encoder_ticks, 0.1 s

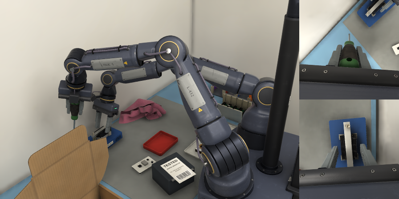R joints -16 81 6 29 -5 67 112, 668 78 77, 3 37 -93, 100 -8 0, 50. L joints -35 51 -70 66 38 68 100, 629 245 275, 29 -3 -96, -78 -58 -22, 32. Torso joints 579. Base. Camera -202 952 939, 49 -70 -52, -83 -55 -5
1867,2975,2115,2380,1993,2811,3328,50,1647,2630,1250,2798,2477,2823,3188,32,579,0,0,2048

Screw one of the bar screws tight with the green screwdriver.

1882,2873,2132,2520,1976,2776,3339,50,1646,2629,1249,2798,2476,2823,3189,0,579,0,0,2048
